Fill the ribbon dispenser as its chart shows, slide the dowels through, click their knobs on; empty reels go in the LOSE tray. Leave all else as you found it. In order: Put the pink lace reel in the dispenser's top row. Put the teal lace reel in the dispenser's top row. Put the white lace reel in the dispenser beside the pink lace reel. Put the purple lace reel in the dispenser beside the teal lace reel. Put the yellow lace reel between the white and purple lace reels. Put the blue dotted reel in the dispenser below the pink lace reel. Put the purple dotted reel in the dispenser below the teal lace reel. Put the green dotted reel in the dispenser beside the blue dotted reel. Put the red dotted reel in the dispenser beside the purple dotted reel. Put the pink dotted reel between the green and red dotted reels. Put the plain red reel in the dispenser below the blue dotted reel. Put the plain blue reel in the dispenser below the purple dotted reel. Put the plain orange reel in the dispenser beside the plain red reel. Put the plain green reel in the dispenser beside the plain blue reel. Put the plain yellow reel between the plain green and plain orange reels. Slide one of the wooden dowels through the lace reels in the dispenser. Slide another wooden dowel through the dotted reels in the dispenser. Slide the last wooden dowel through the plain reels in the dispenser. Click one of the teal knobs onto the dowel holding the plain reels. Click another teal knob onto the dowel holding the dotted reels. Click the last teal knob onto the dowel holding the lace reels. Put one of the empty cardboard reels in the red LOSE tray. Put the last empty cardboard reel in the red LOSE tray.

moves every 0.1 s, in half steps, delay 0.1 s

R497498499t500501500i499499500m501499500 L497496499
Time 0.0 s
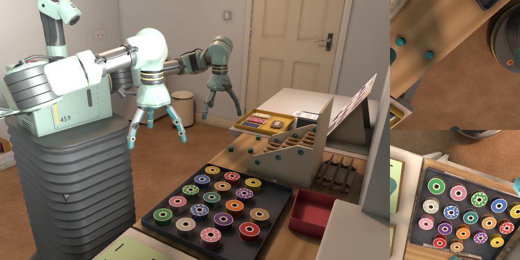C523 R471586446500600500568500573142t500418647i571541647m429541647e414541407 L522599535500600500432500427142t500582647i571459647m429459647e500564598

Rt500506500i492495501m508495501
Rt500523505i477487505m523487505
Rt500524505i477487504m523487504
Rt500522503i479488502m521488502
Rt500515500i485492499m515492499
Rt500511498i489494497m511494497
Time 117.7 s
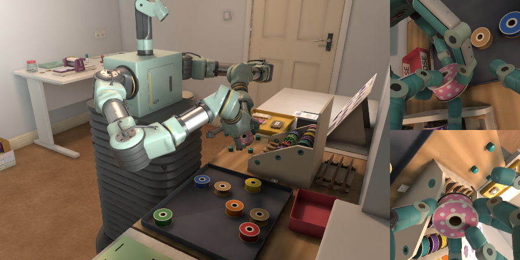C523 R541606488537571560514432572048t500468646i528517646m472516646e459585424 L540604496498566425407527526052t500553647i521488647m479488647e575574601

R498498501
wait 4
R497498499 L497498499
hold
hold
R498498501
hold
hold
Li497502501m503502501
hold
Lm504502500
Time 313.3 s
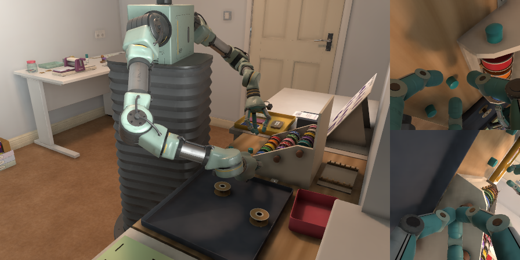C523 R550635486545550574527413542000t500493647i507504646m493504646e457581451 L567630558509580440581459458034t500525646i522488646m478488647e556574663

L445518473500560427500
L452516476499554434500
L462512481499542449500
L474508488500528465500
L484504493500516481500
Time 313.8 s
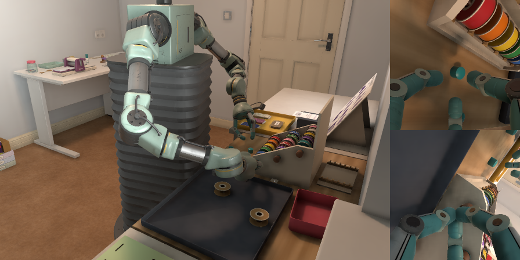C523 R550635486545550574527413542000t500493647i507504646m493504646e457581451 L557634553521573435533432435034t500525646i522488646m478488647e551581660

hold
hold
hold
L500500500
L501502494
L503508486
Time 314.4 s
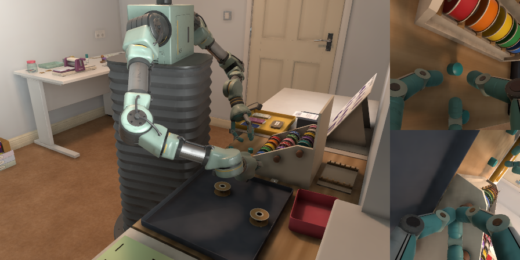C523 R550635486545550574527413542000t500493647i507504646m493504646e457581451 L555635551522571433523430433034t500525646i522488646m478488647e550583660

L506514480
L508520471
L509524466
L509524466
L509522466
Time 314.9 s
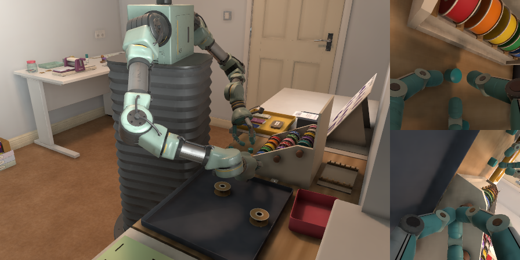C523 R550635486545550574527413542000t500493647i507504646m493504646e457581451 L557638547522571433523430433034t500525646i522488646m478488647e551584655

L509518476
L504512483
hold
L501500497
hold
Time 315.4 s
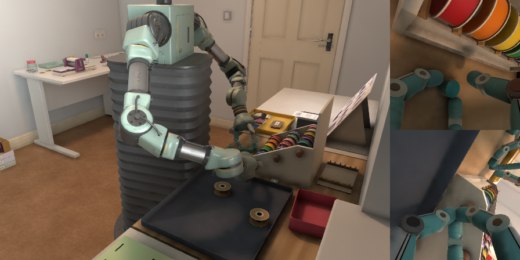C523 R550635486545550574527413542000t500493647i507504646m493504646e457581451 L558642542522571433523430433034t500525646i522488646m478488647e551586650

hold
hold
R495494496 Lt500496500i497502500m504502500
R493488488 Lt500489500i490505500m510505500
R495470473 Lt500497499i496502498m505502498
R505452462 Lt500499500i498501500m502501500
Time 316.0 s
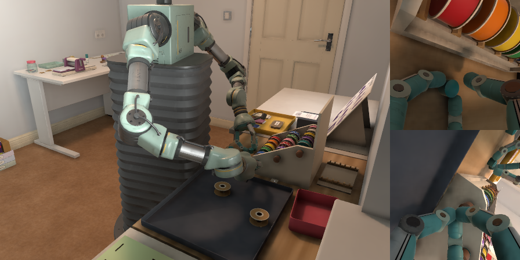C523 R549635485545550574527413542000t500493647i507504646m493504646e457580450 L559642542522571433523430433022t500518646i517490647m483491647e551586650

R533438454 Lt500499500i498501499m502501499
R560438453 Lt500494498i492504497m508504497
R577456464 L499496503t500490496i487507494m513507494
R579478479 L498492504t500490496i485508493m515508493
R563494499 L497480507
